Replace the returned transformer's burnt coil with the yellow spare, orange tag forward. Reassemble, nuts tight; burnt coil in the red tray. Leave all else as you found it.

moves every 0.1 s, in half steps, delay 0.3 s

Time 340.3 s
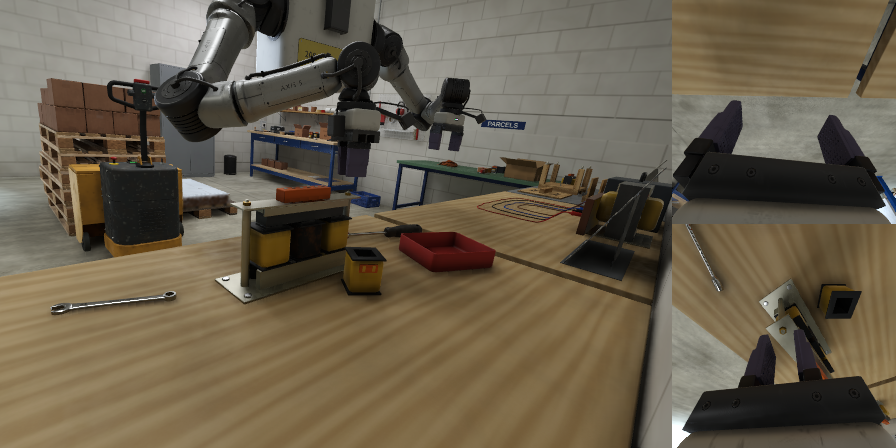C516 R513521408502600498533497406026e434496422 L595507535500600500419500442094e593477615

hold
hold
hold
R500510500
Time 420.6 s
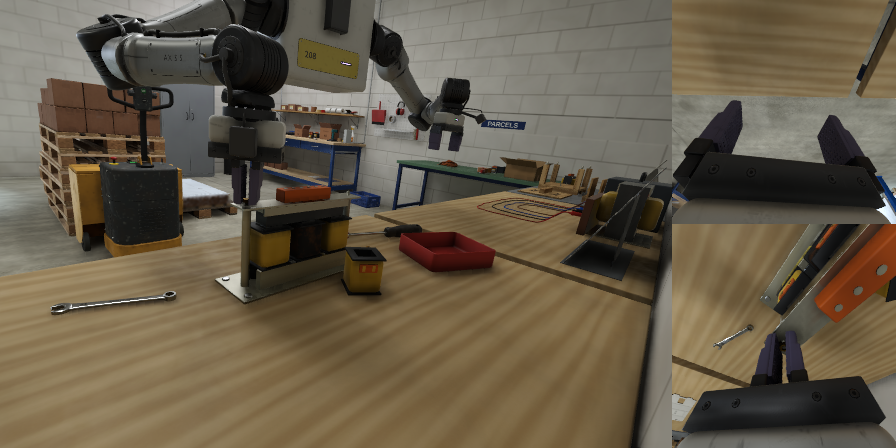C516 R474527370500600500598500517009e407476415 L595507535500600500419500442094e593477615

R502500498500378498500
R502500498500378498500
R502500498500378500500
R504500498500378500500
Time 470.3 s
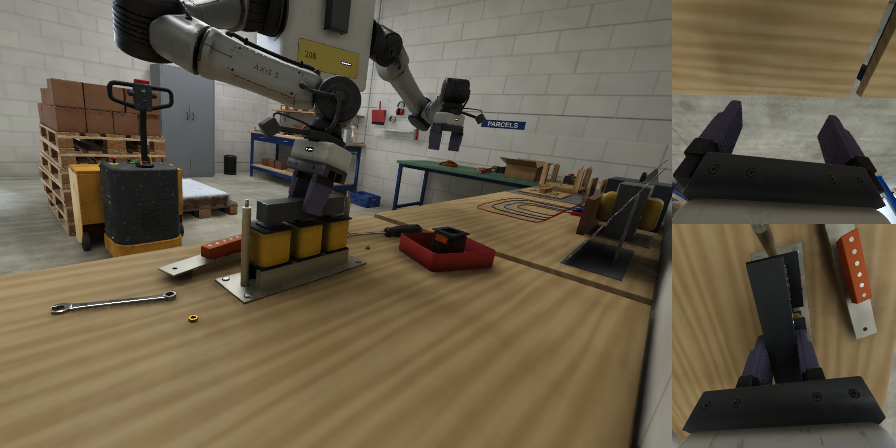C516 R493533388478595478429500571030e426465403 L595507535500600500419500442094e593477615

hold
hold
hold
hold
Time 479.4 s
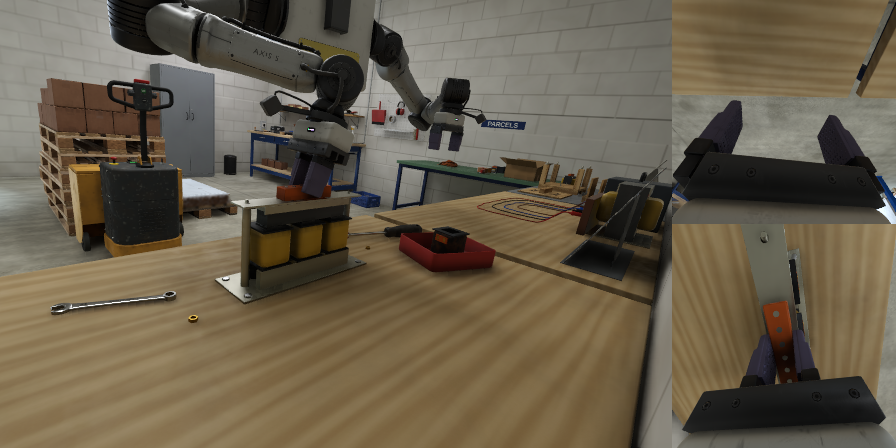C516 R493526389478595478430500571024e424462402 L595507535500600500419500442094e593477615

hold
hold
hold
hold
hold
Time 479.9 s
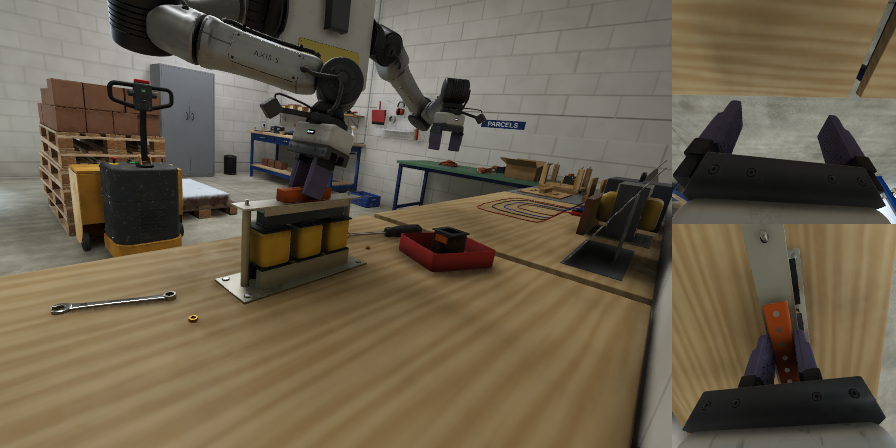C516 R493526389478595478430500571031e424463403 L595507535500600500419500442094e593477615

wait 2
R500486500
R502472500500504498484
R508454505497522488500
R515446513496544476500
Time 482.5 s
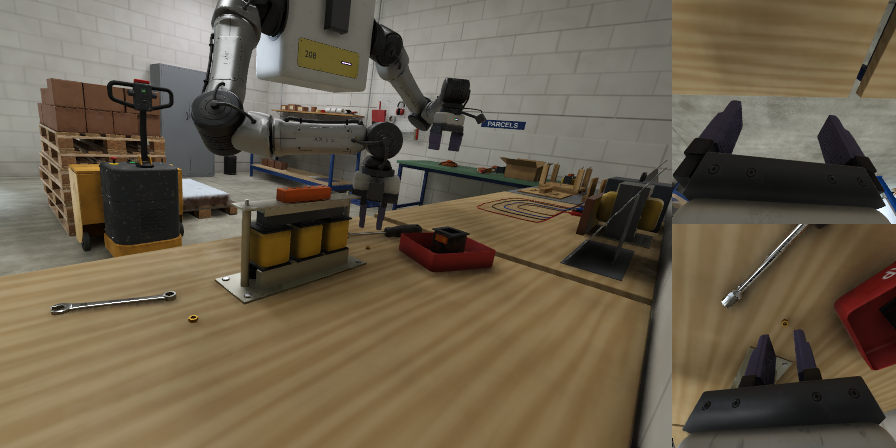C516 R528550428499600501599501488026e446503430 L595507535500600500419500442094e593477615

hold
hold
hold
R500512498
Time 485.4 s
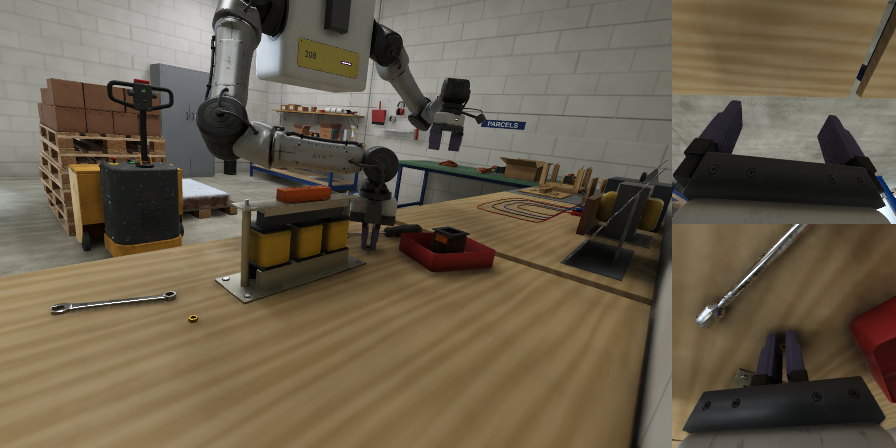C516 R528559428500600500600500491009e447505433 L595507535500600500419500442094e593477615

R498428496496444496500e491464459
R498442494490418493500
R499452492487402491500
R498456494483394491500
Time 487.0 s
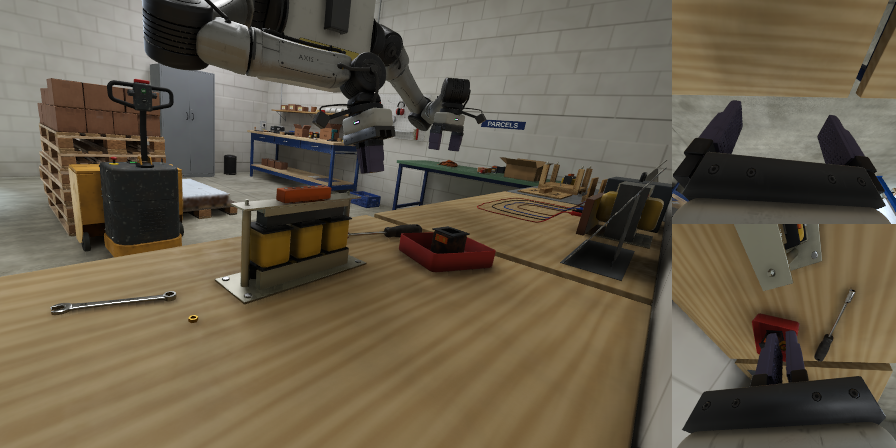C516 R524517420521596482435528571009e437467403 L595507535500600500419500442094e593477615

R472504470498394528500
R472510470502392526500
R474516472506392523500
R479524478507396519500
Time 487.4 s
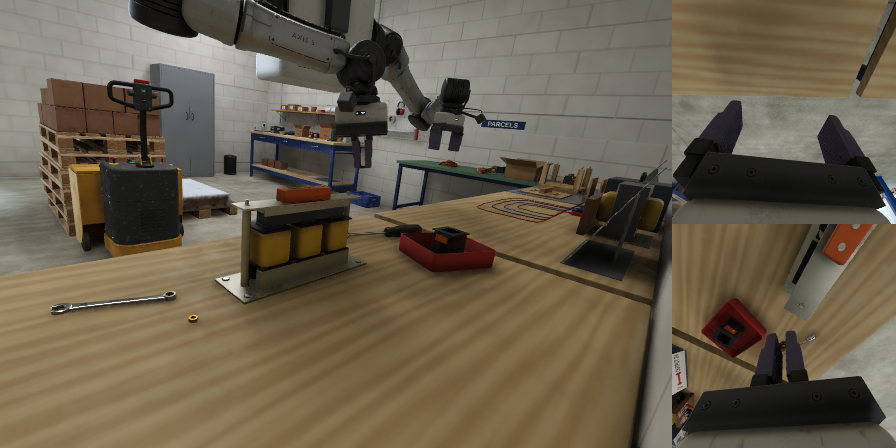C516 R518516413512599489401513503009e435456399 L595507535500600500419500442094e593477615

R485530487507402513500e510488497
R492532495504432506500
R498526498502464502500
R500516500500486502500
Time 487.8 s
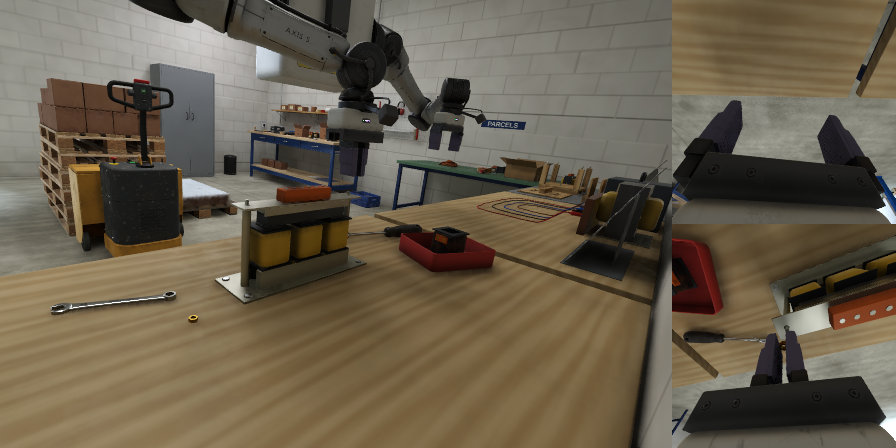C516 R513520408502600498425500434009e434450398 L595507535500600500419500442094e593477615

R500506500
hold
hold
hold
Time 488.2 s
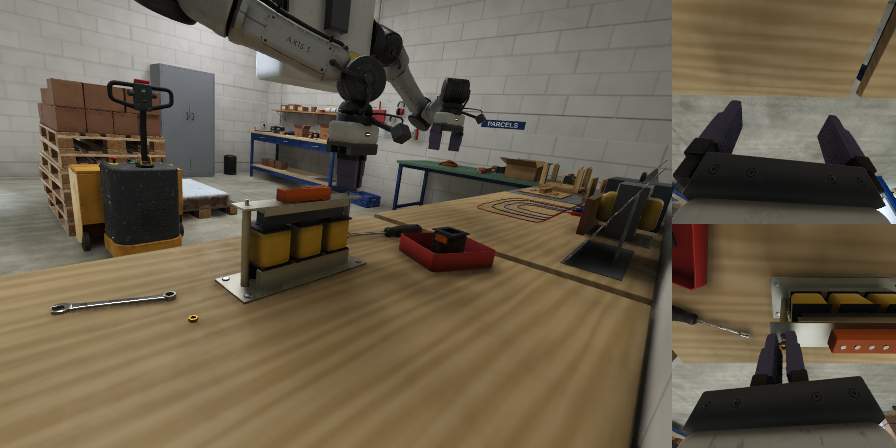C516 R513524408500600500444500417009e436451398 L595507535500600500419500442094e593477615

R500504500
R500510500
R500512500
R500508500
R500506500
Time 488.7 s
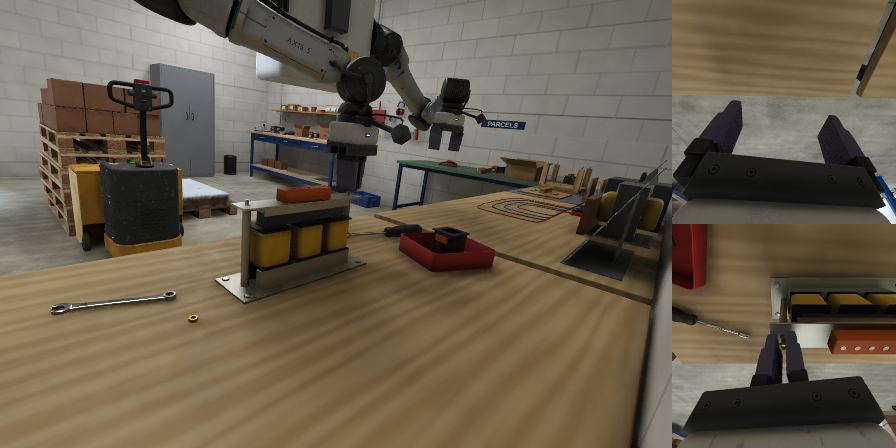C516 R512525408500600500444500417009e436451398 L595507535500600500419500442094e593477615

R500506500
hold
hold
R500502500500548500500
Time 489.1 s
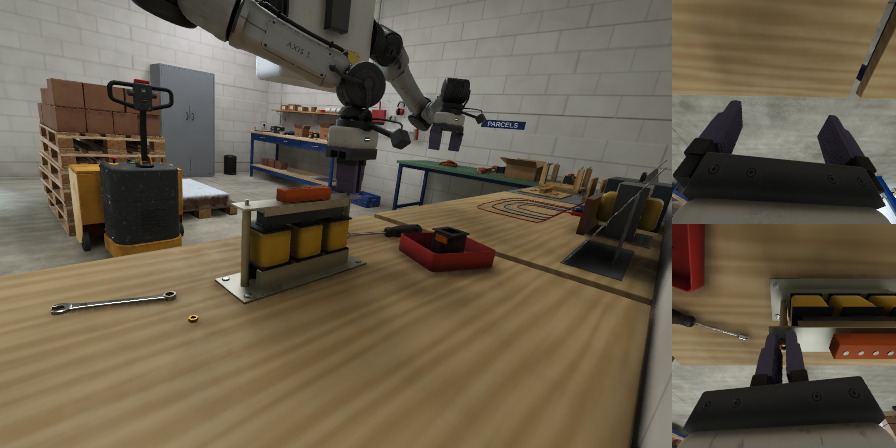C516 R513527408500600500444500417009e437452398 L595507535500600500419500442094e593477615

R500502500500598500500
R500502500500620500500
R500502498500622500500
R500502498500622500500e494518506
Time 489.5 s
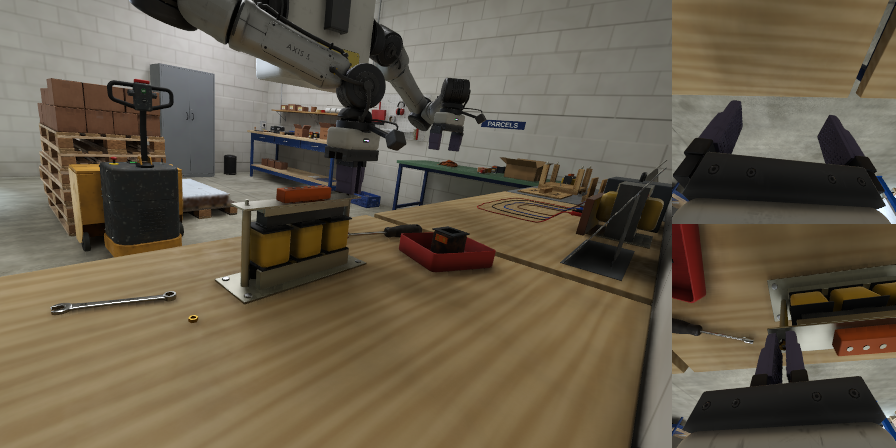C516 R513527408500600500427500432009e436453398 L595507535500600500419500442094e593477615

R500502498500624500500
R500502498500622500500
R498502498500622500500
R498502498500622500500e493520508
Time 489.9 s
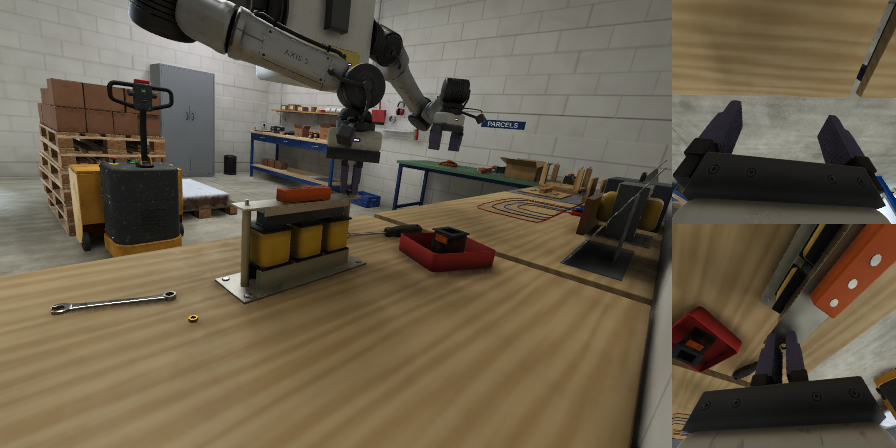C516 R513527408500600500401500511009e435457399 L595507535500600500419500442094e593477615

R498502500500624500500
R498502500500622500500
R498502500500622500500e495520508
R498502500500622500500
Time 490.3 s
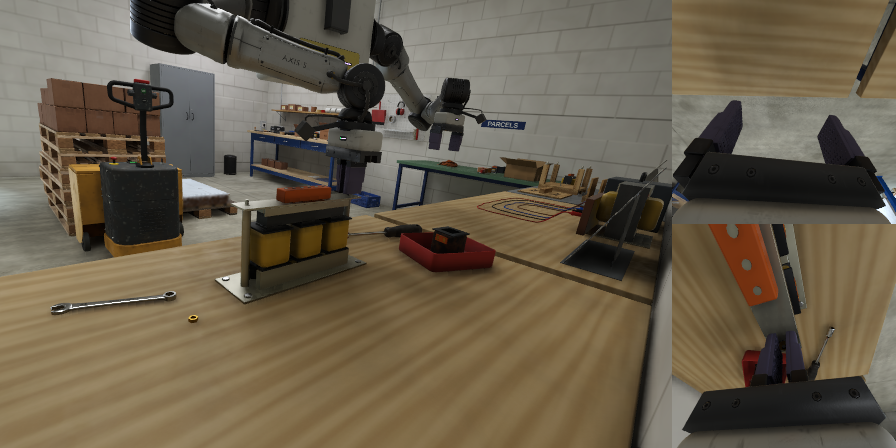C516 R513527408500600500445500583009e433461401 L595507535500600500419500442094e593477615

R498502500500622500500
R498502500500622500500
R498502500502622500500e495520510
R498502500502622500500
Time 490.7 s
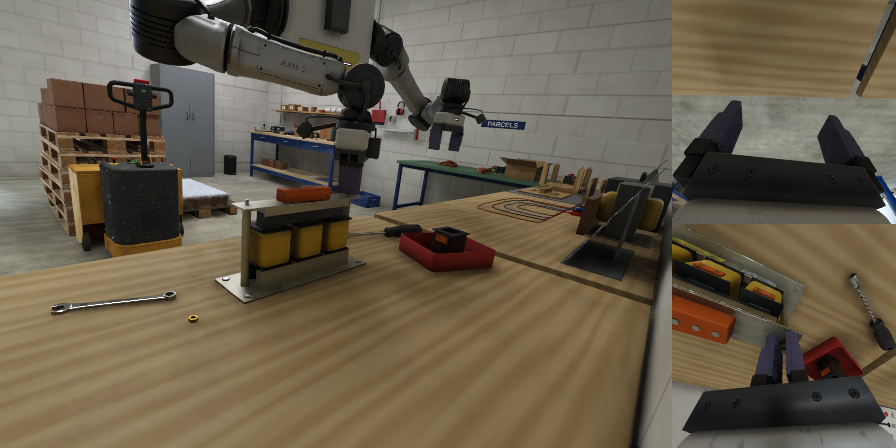C516 R513527408500600500529500596009e432466402 L595507535500600500419500442094e593477615

R498502500500620500500
R498502502500622500500
R498502502500622500500
R500502502500620500500e499526514
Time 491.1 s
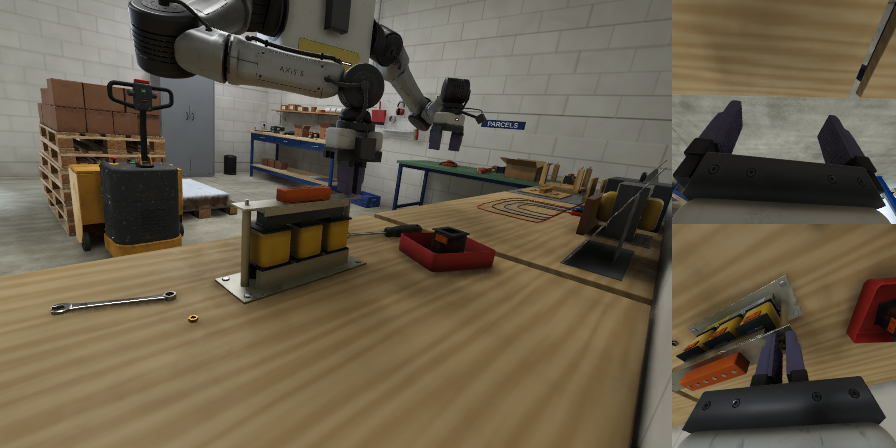C516 R513527408500600500592500539009e432470405 L595507535500600500419500442094e593477615

R500502502500620500500
R500502500502620500500
R500502500500614500500
R500496500500574500500e499512508
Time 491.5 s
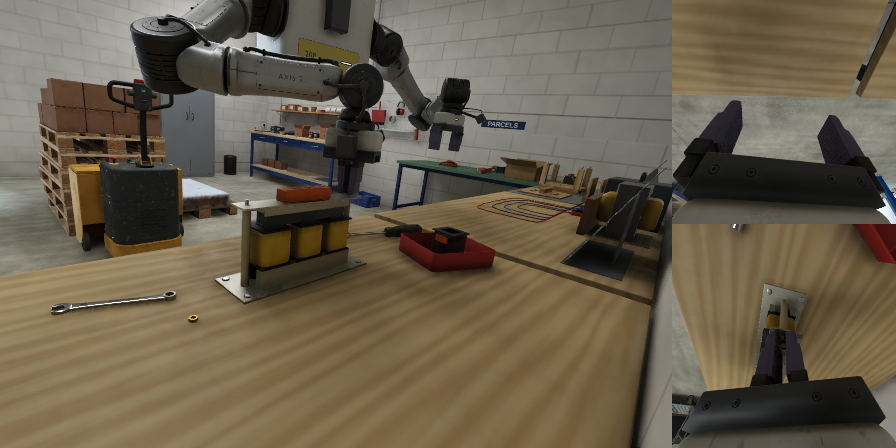C516 R513527408500600500589500455009e431476408 L595507535500600500419500442094e593477615

R500492500
hold
hold
R500492500500500500510
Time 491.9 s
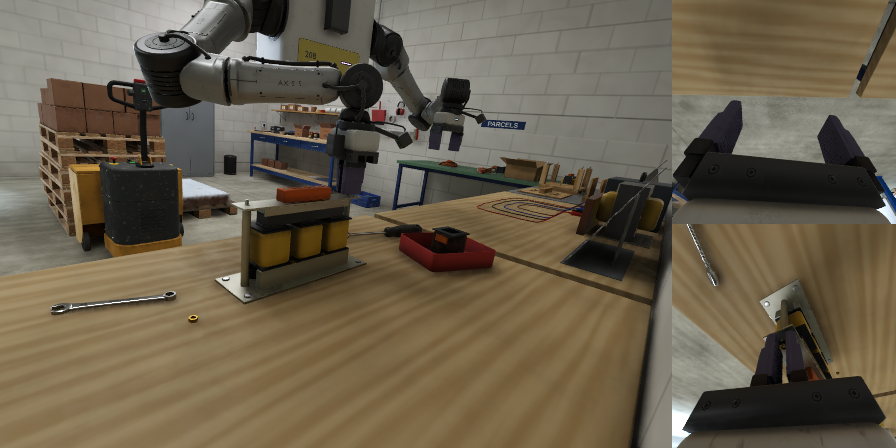C516 R513527408500600500544500410009e431481411 L595507535500600500419500442094e593477615

R500492500500500500508
hold
hold
R500500500500472500500
R500500500500426500500
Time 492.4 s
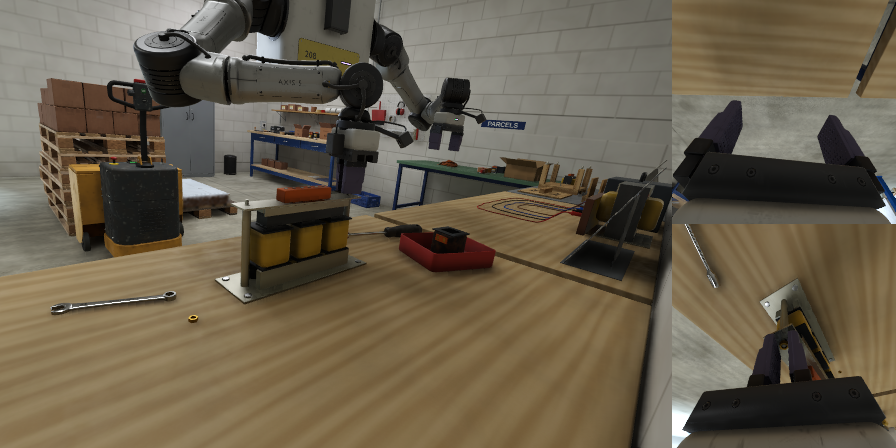C516 R513526408500600500543500410017e431481411 L595507535500600500419500442094e593477615

R500500500500392500500
R502502500500382500500
R502502500500380500500e501470482
R500502500500378500500
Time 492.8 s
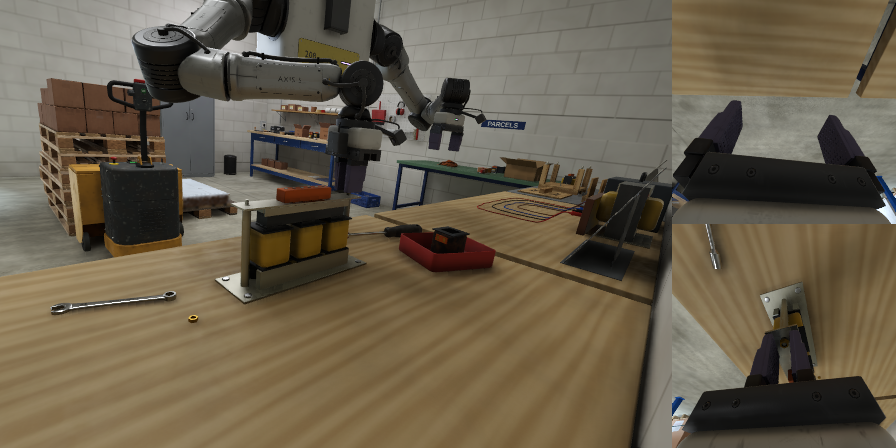C516 R512526408500600500571500429017e431479410 L595507535500600500419500442094e593477615

R498500498500378500500
R500500500502380500500
R500500500500380500500e505472486
R500500500500378500500
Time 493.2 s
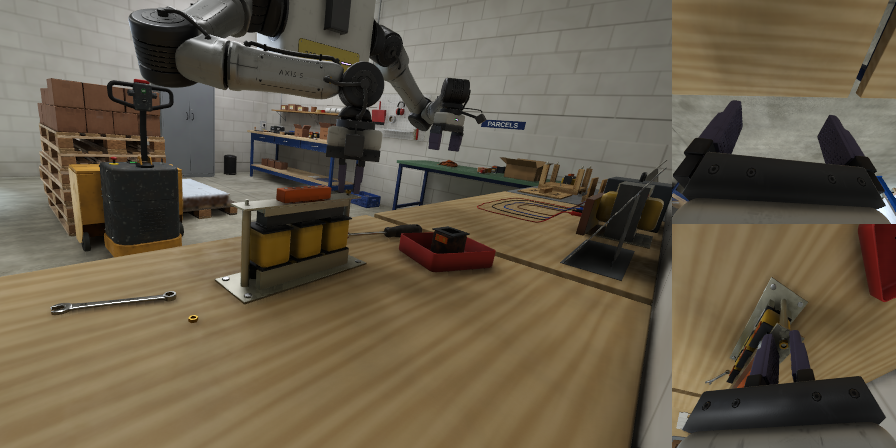C516 R513527408500600500600500508017e431474406 L595507535500600500419500442094e593477615

R500502500500378500500
R500502500500380500500
R500500500500380500500
R500500500500378500500e507476490
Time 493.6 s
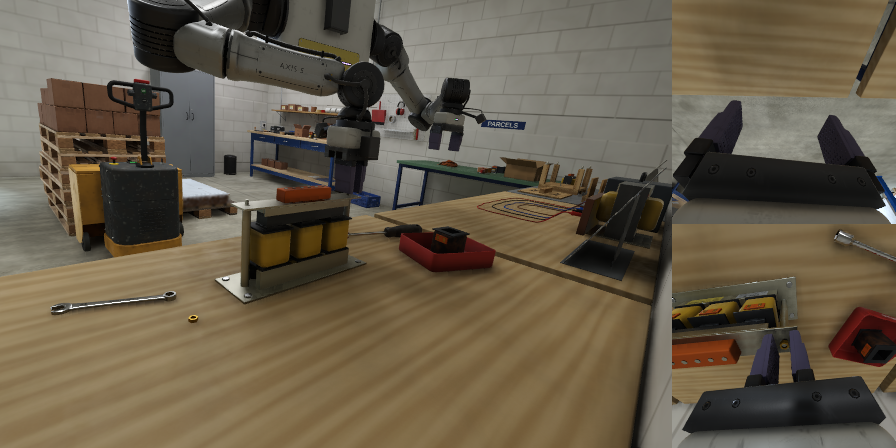C516 R513527408500600500558500582017e432468404 L595507535500600500419500442094e593477615

R500500500500378500500
R500502500500380500500
R500502500500378500500e509476491
R500500500500378500500
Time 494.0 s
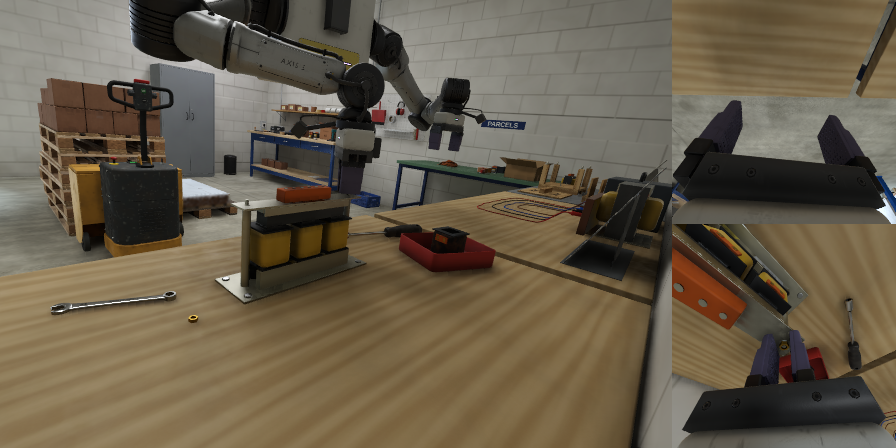C516 R513527408500600500475500597017e433464402 L595507535500600500419500442094e593477615

R500500500500378500500
R500502500500380500500
R502502500500380500500
R500500500500378500500e509476493
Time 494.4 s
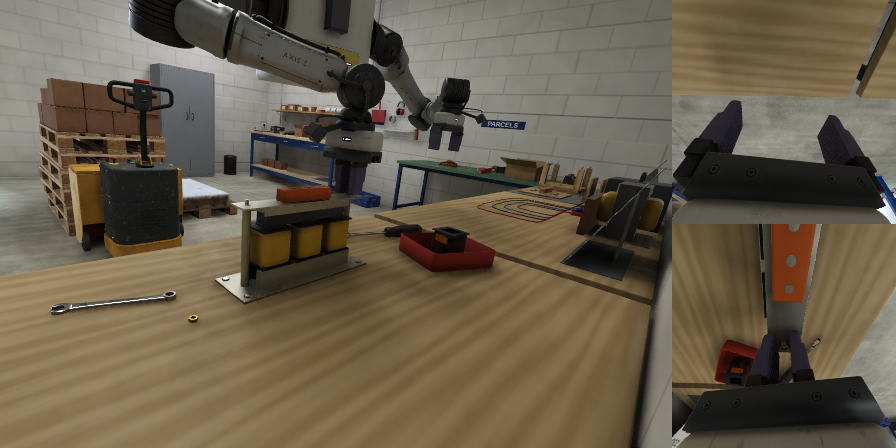C516 R513527408500600500410500543017e434459400 L595507535500600500419500442094e593477615

R500500500500378498500
R500500500500378498500
R500502500500404500483
R500500500500450500500
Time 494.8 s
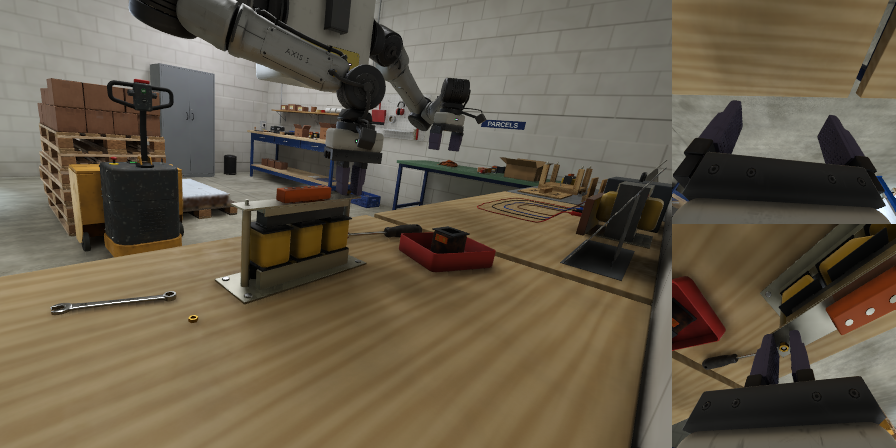C516 R513527408500600500409500459017e436455399 L595507535500600500419500442094e593477615

hold
R500500500
hold
hold
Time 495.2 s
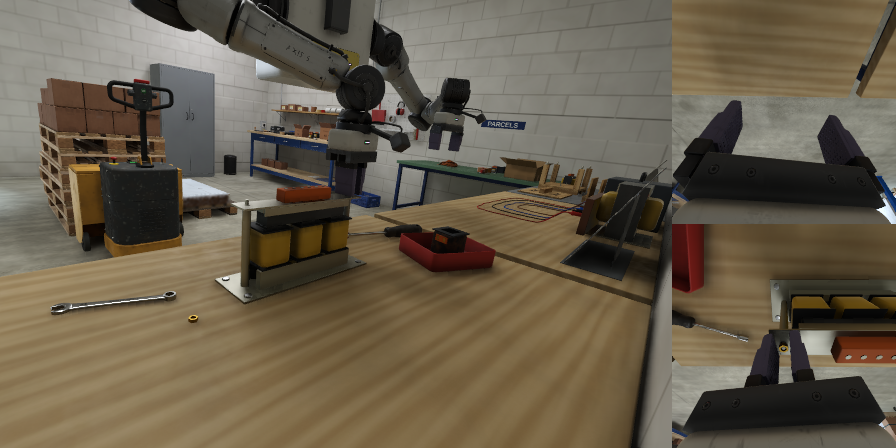C516 R513528408500600500444500417017e437453398 L595507535500600500419500442094e593477615

hold
hold
hold
hold
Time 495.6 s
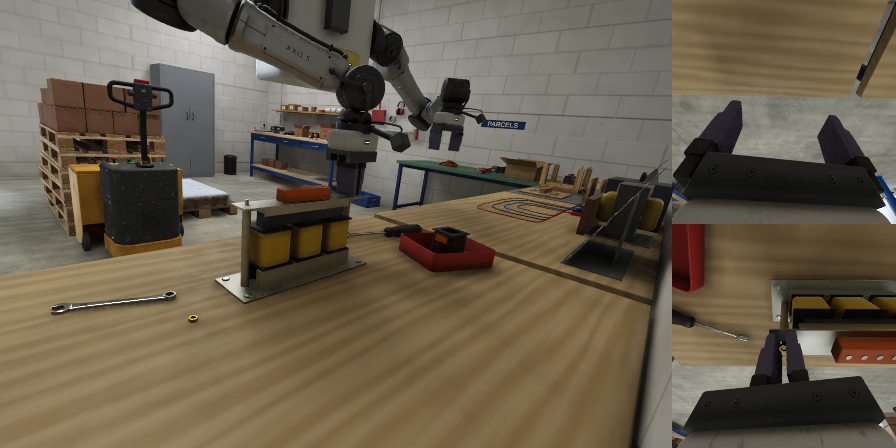C516 R513528408500600500444501417009e436453398 L595507535500600500419500442094e593477615

R500500500500526500500
R500500500500572500500
R500500500500606500500e496512504
R500500500500616500500
R500500500500618500500
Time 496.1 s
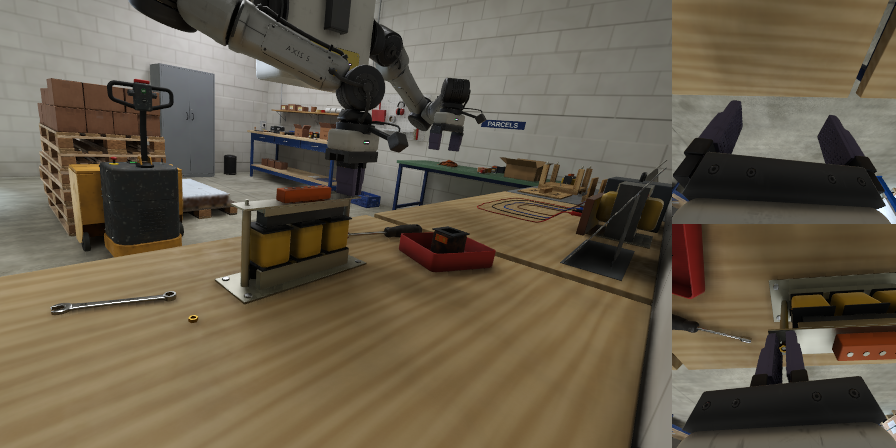C516 R513528408500600500433500425009e436453398 L595507535500600500419500442094e593477615

R500500500500618500500
R500500500500618500500
R500500500500618500500e496516506
R500500500502618500500
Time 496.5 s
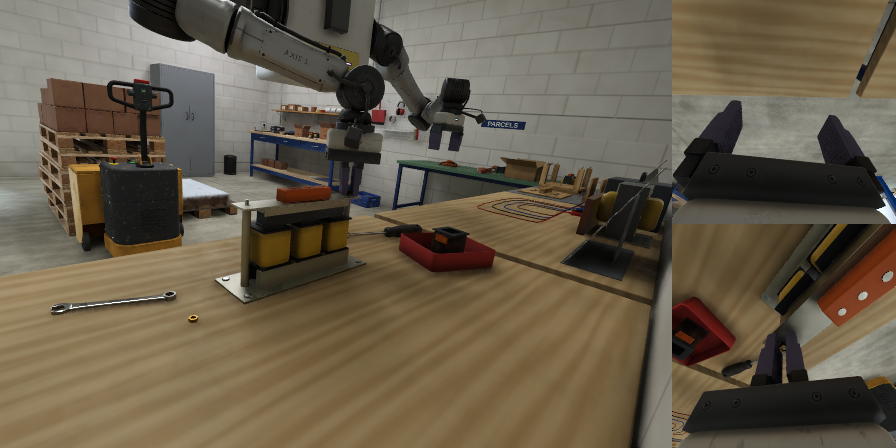C516 R513528408500600500401500488009e435456399 L595507535500600500419500442094e593477615

R500500500502618500500
R500500500500618500500
R500500500500618500500
R500500500500618500500e495520508
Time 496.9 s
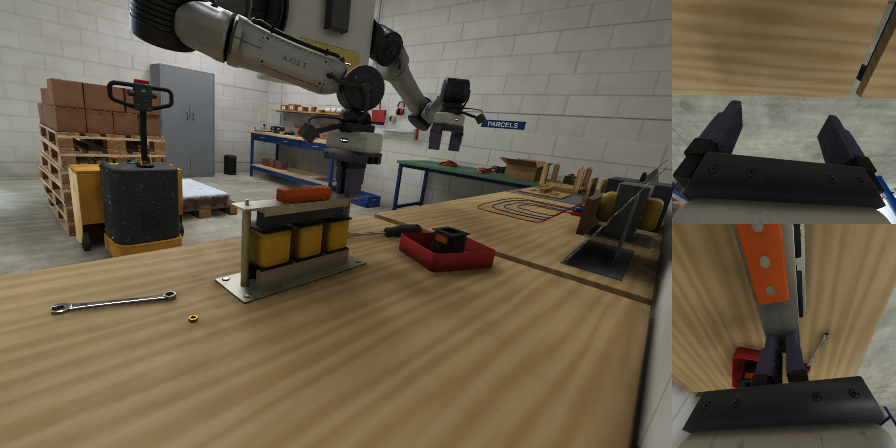C516 R513528408500600500426500567009e434460401 L595507535500600500419500442094e593477615

R500500500500620500500
R500500500500618500500
R500500498500618500500e497520510
R500500498500620500500
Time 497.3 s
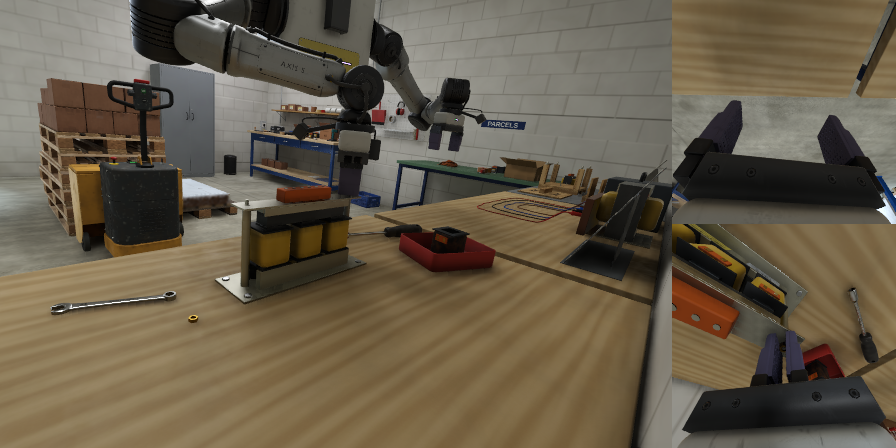C516 R513528408500600500512500599009e433465402 L595507535500600500419500442094e593477615

R500500498500620500500
R500500498500618500500
R500500498500618500500e497522510
R500500498500618500500
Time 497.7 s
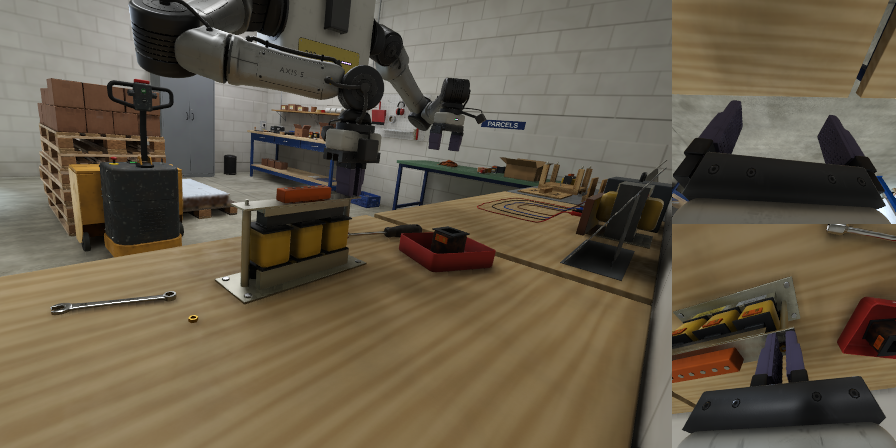C516 R513528408500600500583500556009e432470405 L595507535500600500419500442094e593477615

R500500498500620500500
R500500498500618500500
R500500498500618500500e499524516
R500500498500594500500
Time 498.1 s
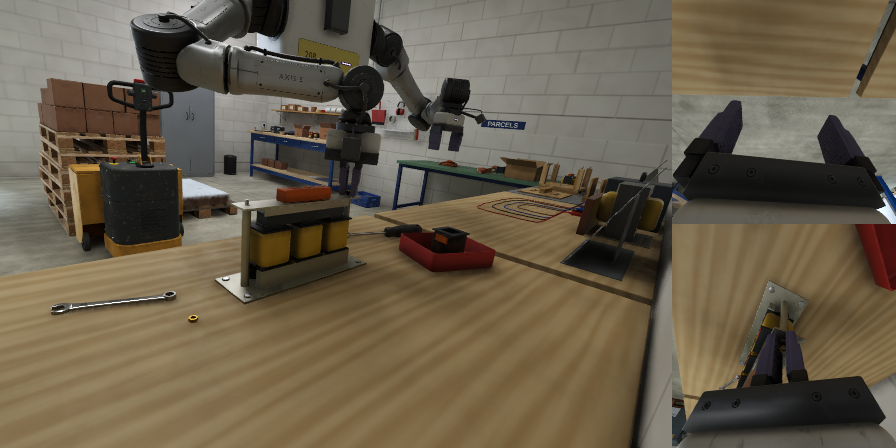C516 R513528408500600500597500474009e431475407 L595507535500600500419500442094e593477615

R500500498500548500500
hold
hold
R500500498500500500510
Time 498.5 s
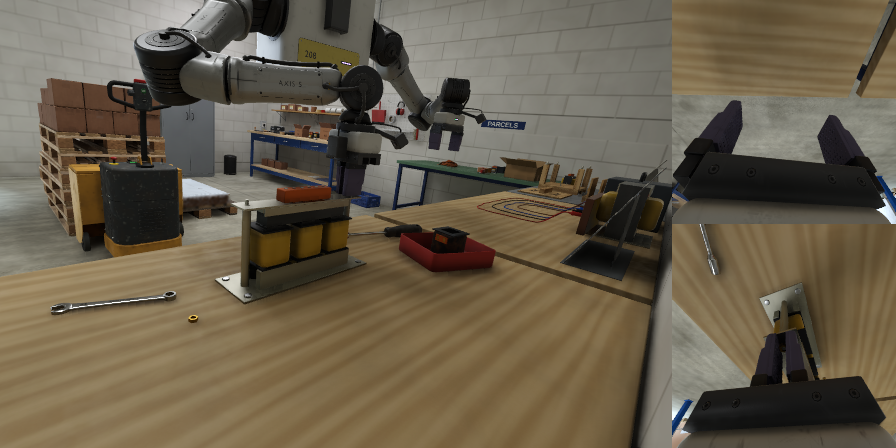C516 R513528408500600500555500417009e431480410 L595507535500600500419500442094e593477615

R500500498500500500508
hold
hold
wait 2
R500500502500490500500
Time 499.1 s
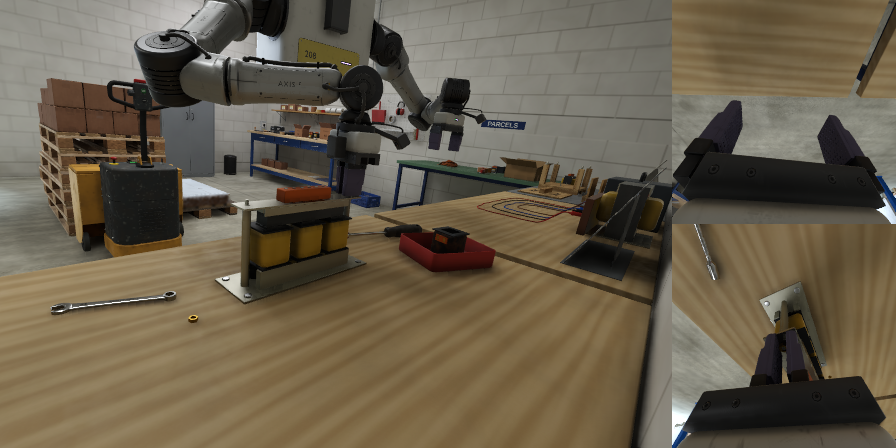C516 R513528408500600500553500415014e431481411 L595507535500600500419500442094e593477615

R500500500500450500500
R500500500500408500500
R500500500500384500500e499470482
R500500500500380498500
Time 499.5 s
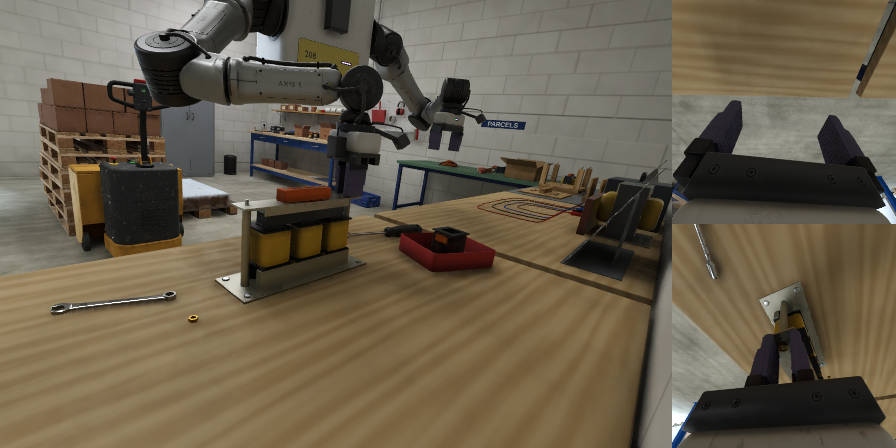C516 R513528408500600500555500417017e431481411 L595507535500600500419500442094e593477615

R500500500500380498500
R500500500500380500500
R500500500500378500500e505470484
R500500500500378500500
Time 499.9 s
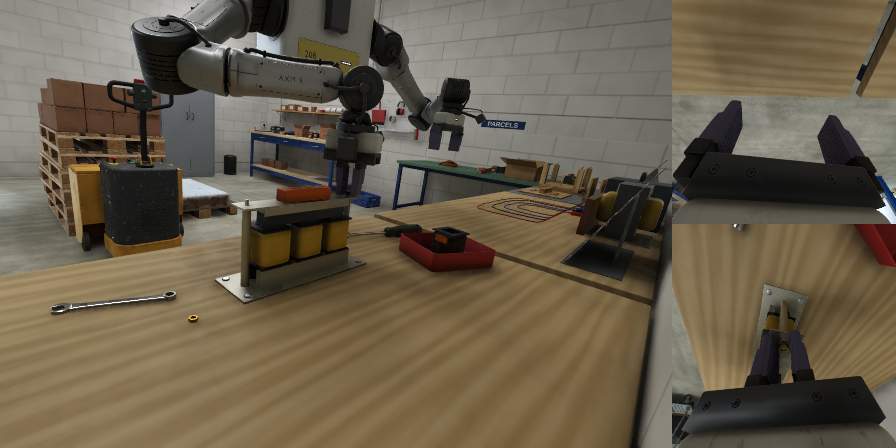C516 R513528408500600500597500477017e431476408 L595507535500600500419500442094e593477615

R500500500500380500500
R500500502500378500500
R500498500500378500500
R500498500500378500500e505474488
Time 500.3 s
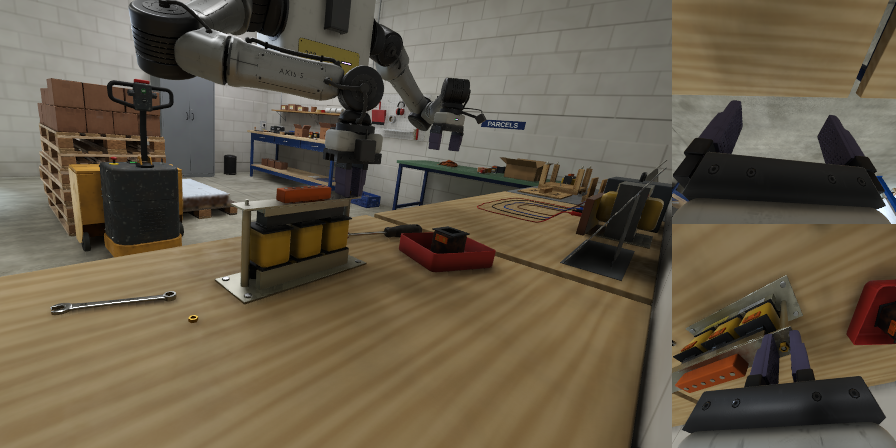C516 R513528408500600500581500559017e432470405 L595507535500600500419500442094e593477615

R500500500500380500500
R500500498500380500500
R500500500500378500500e507476490
R500500500500378500500
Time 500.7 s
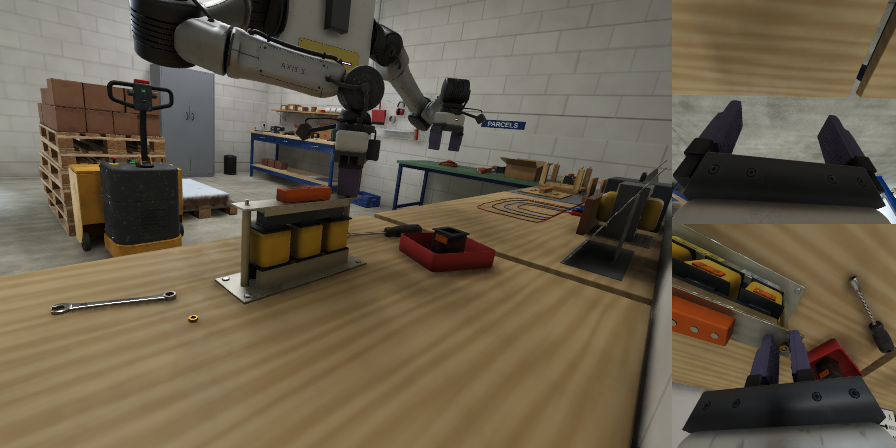C516 R513528408500600500506500600017e433465403 L595507535500600500419500442094e593477615

R500500500500378500500
R500500500500380500500
R500500500500380498500e507476492
R500500500500378498500
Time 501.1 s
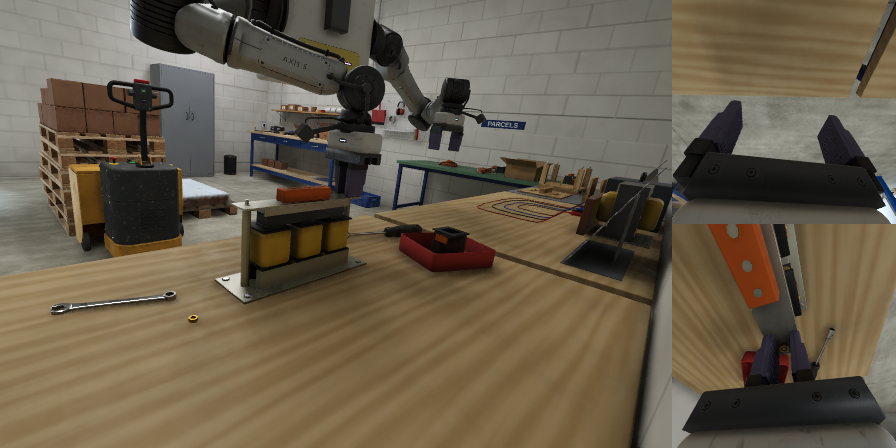C516 R513528408500600500427500569017e434461401 L595507535500600500419500442094e593477615

R500498500500378500500
R500500500500378500500
R500500500500380500500
R500500500500386500483
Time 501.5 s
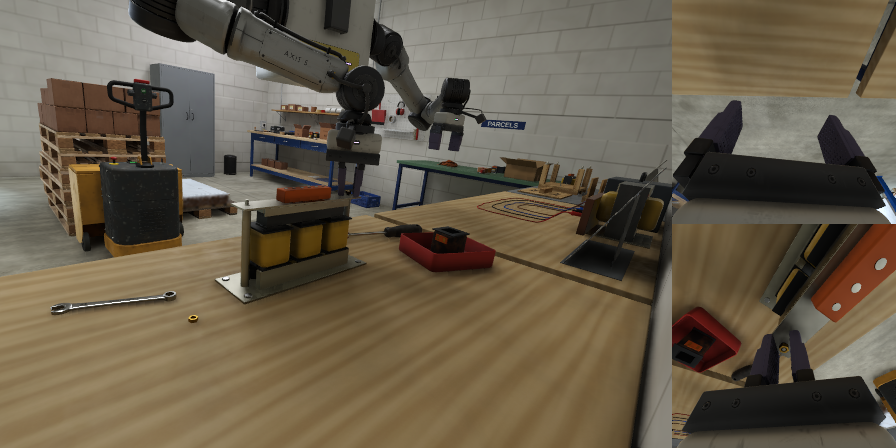C516 R513528408501600500401501489017e435456399 L595507535500600500419500442094e593477615

R500500500500426500500e508482495
hold
hold
hold
